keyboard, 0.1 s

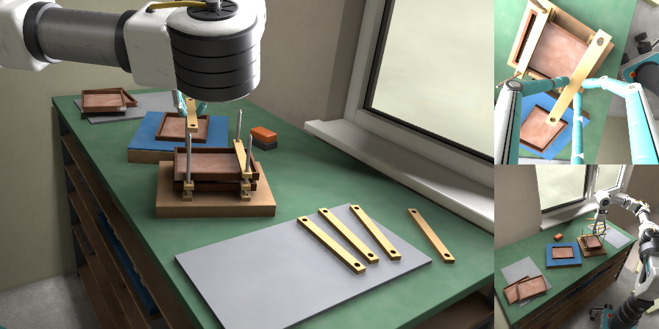R -98 293 831, 0 100 0, -99 0 -15, 20, tips 0 -19 199, 11 9 198, -12 10 198. Base. Camera 1290, 4 44 90, 100 -8 0

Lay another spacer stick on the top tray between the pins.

> f5 x15
